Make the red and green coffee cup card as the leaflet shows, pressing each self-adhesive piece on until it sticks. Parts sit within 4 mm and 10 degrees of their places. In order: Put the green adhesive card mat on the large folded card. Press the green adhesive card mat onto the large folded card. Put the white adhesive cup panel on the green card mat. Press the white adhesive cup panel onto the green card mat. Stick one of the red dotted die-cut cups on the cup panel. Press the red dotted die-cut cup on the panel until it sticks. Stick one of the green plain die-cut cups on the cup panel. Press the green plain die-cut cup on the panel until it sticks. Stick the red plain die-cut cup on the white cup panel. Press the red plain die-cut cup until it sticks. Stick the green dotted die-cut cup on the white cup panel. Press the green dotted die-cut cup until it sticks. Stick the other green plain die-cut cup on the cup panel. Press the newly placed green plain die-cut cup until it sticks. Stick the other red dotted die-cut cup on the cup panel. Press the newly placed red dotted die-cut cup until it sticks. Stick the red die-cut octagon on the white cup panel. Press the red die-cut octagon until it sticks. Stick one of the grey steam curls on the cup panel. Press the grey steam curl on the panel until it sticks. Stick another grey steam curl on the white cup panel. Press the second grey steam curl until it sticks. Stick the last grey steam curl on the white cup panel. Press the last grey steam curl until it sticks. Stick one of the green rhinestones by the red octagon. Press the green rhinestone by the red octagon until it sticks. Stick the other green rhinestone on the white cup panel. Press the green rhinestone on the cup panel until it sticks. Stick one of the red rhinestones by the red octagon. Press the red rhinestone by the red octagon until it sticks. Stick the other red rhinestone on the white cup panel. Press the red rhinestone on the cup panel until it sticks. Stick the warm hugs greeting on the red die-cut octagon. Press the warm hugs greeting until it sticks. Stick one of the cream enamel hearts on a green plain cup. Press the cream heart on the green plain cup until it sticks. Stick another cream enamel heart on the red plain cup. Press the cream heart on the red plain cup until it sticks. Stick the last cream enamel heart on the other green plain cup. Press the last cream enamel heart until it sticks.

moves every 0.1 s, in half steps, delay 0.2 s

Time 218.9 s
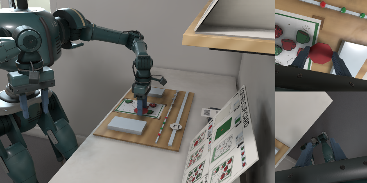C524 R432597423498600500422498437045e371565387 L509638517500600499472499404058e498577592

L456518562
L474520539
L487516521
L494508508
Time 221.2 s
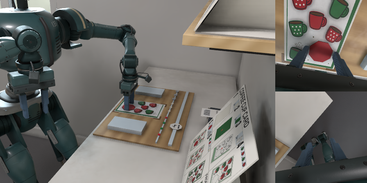C524 R432597423498600500422498437045e371565387 L496643537500600499472499404063e488574611

L500502500500500500460
L500500500500500500460
hold
hold
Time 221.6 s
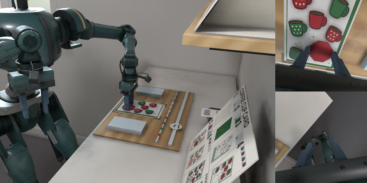C524 R432597423498600500422498437045e371565387 L496644537500600499472499404051e488574611

hold
hold
hold
hold
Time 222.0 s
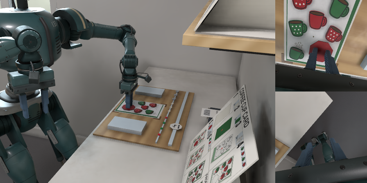C524 R432597423498600500422498437045e371565387 L496644537500600499472499404020e488574611

L500504500
L500510500
hold
hold
hold
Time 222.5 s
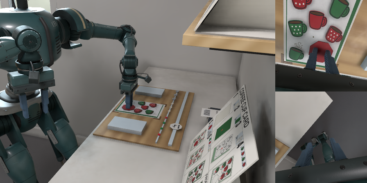C524 R432597423498600500422498437045e371565387 L496644537500600499472499404020e488574611

L500494500
L502482501498500501513
L519476509
L539476517
L563482527
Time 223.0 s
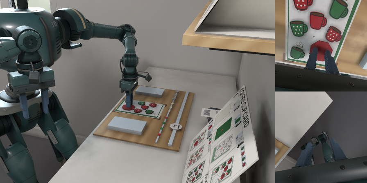C524 R432597423498600500422498437045e371565387 L496642538499600499472499404020e488573611

L579488532
L586492536
L589494538
L589496538
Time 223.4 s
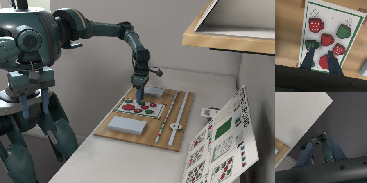C524 R432597423498600500422498437045e371565387 L511638544499600498472498404033e486570614

L586500536
L586502536
L586502536
L587506538502500499500
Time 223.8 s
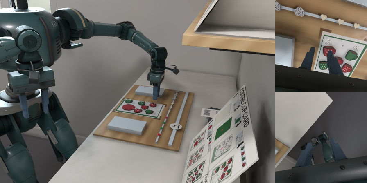C524 R432597423498600500422498437045e371565387 L530638552499600498472498404033e487570613

L584510535
L565512526
L541514517
L521510508
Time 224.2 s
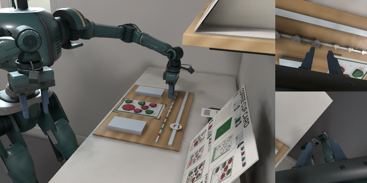C524 R432597423498600500422498437045e371565387 L549639560499600498472498404033e491572607

L509506503
hold
hold
hold
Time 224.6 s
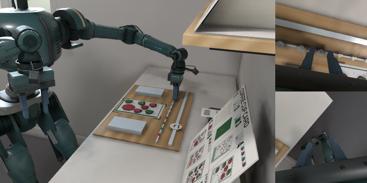C524 R432597423498600500422498437045e371565387 L553641561499600499472498404033e493573604

hold
L500510500
L501520502500498500494
L501516502
hold
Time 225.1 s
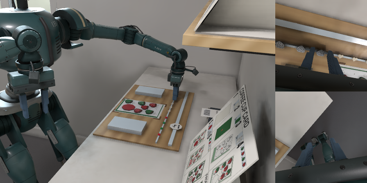C524 R432597423498600500422498437045e371565387 L553642561499600499473498404033e493573604

hold
L499500498500502500490
hold
L500500500500500500500
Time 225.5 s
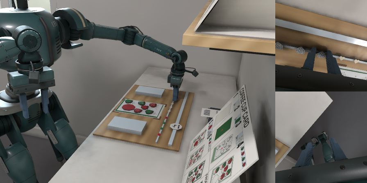C524 R432597423498600500422498437045e371565387 L553644562499600499473498404023e493574604

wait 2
L500492500
L498482499e501486504
L486476481500504500500
L473476458500508500500
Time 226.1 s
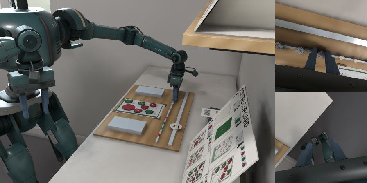C524 R432597423498600500422498437045e371565387 L553643562499600499473499404021e493574604

L457480436500512500500
L445486416500514500500
L439496410500516500500
L438502408500516500500
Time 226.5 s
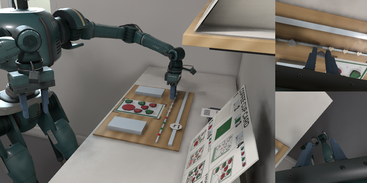C524 R432597423498600500422498437045e371565387 L547638553500600499467499405021e493572604

L437510411501516502500
L441516416501516502500
L455522436498512501500
L473524460498508501500
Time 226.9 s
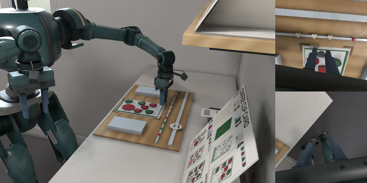C524 R432597423498600500422498437045e371565387 L534638533499600500456499410021e496574598

L487516479
L495508491500502500500
hold
hold
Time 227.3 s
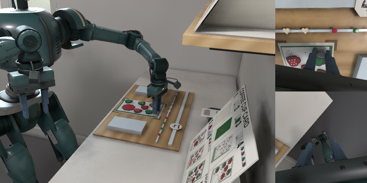C524 R432597423498600500422498437045e371565387 L527643523499600499450499413021e498577592

hold
L501508502
L501516502500502500500
L500514500
L502504499500500500515
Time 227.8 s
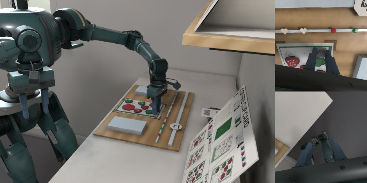C524 R432597423498600500422498437045e371565387 L527644523499600499450499413021e498578592

L502500499500500500505
hold
hold
hold
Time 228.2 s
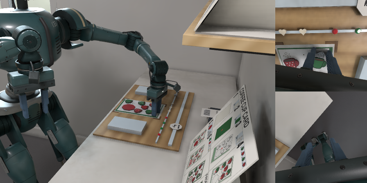C524 R432597423498600500422498437045e371565387 L527645523499600500449499414026e498578591

L500492500
L500486500
L498490501
L497500503
L497502503
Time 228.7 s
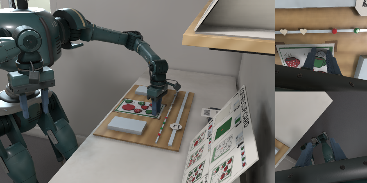C524 R432597423498600500422498437045e371565387 L527644523499600499449499414026e498578592

hold
hold
L500500500500500500481
hold
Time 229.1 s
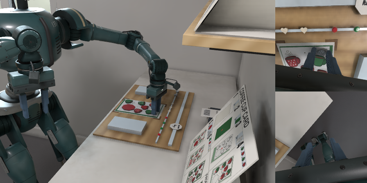C524 R432597423498600500422498437045e371565387 L526643524499600499449499414026e498578592

hold
hold
L500502500
L500506500
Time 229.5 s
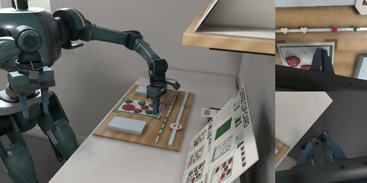C524 R432597423498600500422498437045e371565387 L526643524499600499449499414005e498578592

L500508500
L500506500
hold
hold
L500494500
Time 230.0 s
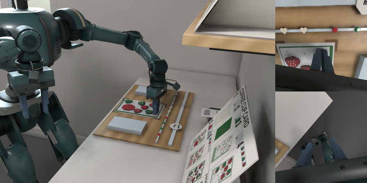C524 R432597423498600500422498437045e371565387 L526644524499600499449499414005e498578592

L501482504500500500528
L513474521500496500500
L526474542500492500500
L541480567500490500500
L550486583500488500500
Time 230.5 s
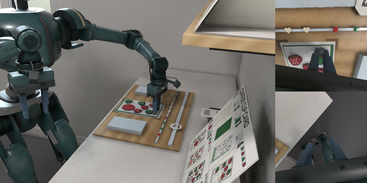C524 R432597423498600500422498437045e371565387 L527642524499600499450499414011e498577594

L555492592500488500500
L556496594500488500500
L556500594500486500500
L555502592500486500500
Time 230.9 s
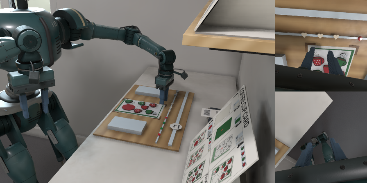C524 R432597423498600500422498437045e371565387 L536638540499600499457499410033e494573603

L555506592500488500500
L552510589500488500500
L540514569502490499500
L527514546501494498500
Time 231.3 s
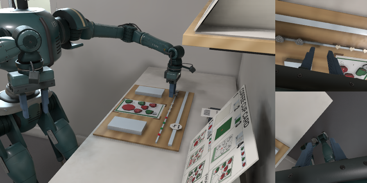C524 R432597423498600500422498437045e371565387 L550638563499600498467498406033e491572608

L515510523499496498500e500496500
L507504508
hold
hold
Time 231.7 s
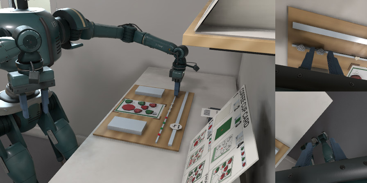C524 R432597423498600500422498437045e371565387 L556641574499600498472498404033e491572608

hold
hold
L500512500502500499500
L499522498502500499494
L499516498
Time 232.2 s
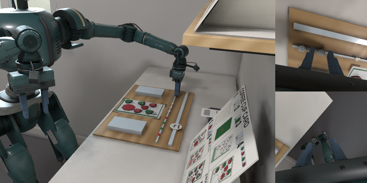C524 R432597423498600500422498437045e371565387 L557641574500600498473498404033e491571608

hold
hold
L501500502500500500490
hold
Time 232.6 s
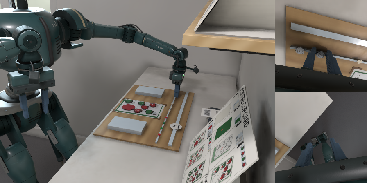C524 R432597423498600500422498437045e371565387 L557644574500600499473499404027e491572607

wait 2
L500500500500500500495
L500492500
L497482497
L487476485500496500500
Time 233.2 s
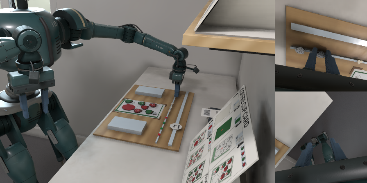C524 R432597423498600500422498437045e371565387 L557644574500600499473499404021e491572607

L476476470500494500500
L460480452500492500500
L449488436501490502500
L443496430501490502500
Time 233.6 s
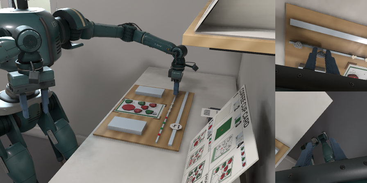C524 R432597423498600500422498437045e371565387 L554639571500600499475499403021e490571609

L442502428498490501500
L443510430498490501500
L447516435501490502500
L460522452501492502500
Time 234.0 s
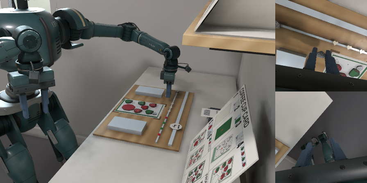C524 R432597423498600500422498437045e371565387 L542638556500600500482500402021e490571609

L477524472498494501500
L488518487
hold
L499502498500500500500
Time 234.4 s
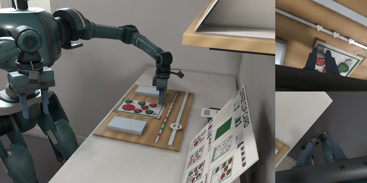C524 R432597423498600500422498437045e371565387 L534641546499600500488500401021e492573606

hold
hold
hold
L502508499
L502516499
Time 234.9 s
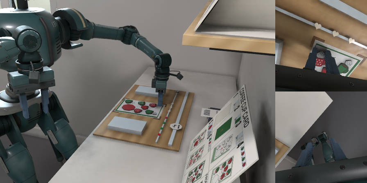C524 R432597423498600500422498437045e371565387 L533643545499600499489499401021e492574606

hold
L500504500500500500515
L500502500500500500505
hold
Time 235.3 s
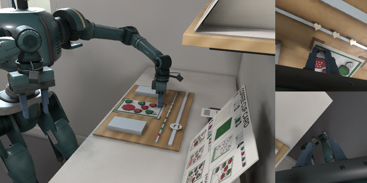C524 R432597423498600500422498437045e371565387 L533645545499600499489499401021e492575605

hold
L501500502
L501492502
L500486500
L498490499
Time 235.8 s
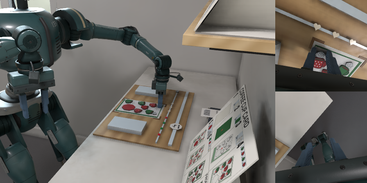C524 R432597423498600500422498437045e371565387 L533645545499600500489499401026e492575605

L496498499
L496502501
hold
hold
